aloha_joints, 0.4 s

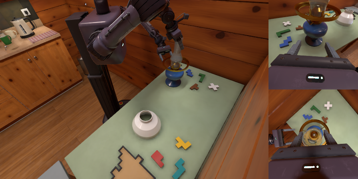R joints 128 16 -107 109 -66 6 -11, 490 25 1081, 43 13 -89, 28 -96 0, 68. L joints 72 78 -112 110 -2 30 -127, 442 166 886, 30 -87 -39, -94 -33 0, 80. Torso joints 719. Base. Camera 325 -776 1501, -15 69 -71, 99 10 -11
[1.249, 1.364, -1.961, 1.926, -0.033, 0.518, -2.216, 0.73, 2.233, 0.272, -1.870, 1.901, -1.149, 0.103, -0.192, 0.62, 0.719, 0.000, 0.000, 0.000]

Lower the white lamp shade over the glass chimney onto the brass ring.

[1.248, 1.362, -1.961, 1.923, -0.032, 0.519, -2.215, 0.73, 2.231, 0.268, -1.871, 1.900, -1.149, 0.101, -0.191, 0.93, 0.719, 0.000, 0.000, 0.000]
